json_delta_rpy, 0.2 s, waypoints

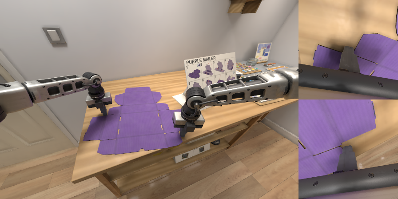R 370 -203 12, 0 0 -100, -17 -98 0, 0. L 556 182 12, 0 0 -100, 17 -99 0, 0. Base. Head -8 38. Camera 125 -12 424, 78 -11 -62, -14 -99 0

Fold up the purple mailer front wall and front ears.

{"right": {"position": {"x": -4.9, "y": 0.7, "z": 12.0}, "grip": 0.15}, "left": {"position": {"x": 0.7, "y": -1.1, "z": 13.0}, "rotation": {"roll": -0.1, "pitch": -0.5, "yaw": 1.0}, "grip": 0.12}, "base": {"forward": -0.1, "left": 0.0, "turn_left": 0.0}, "head": {"pan": 0.1, "tilt": -0.1}}
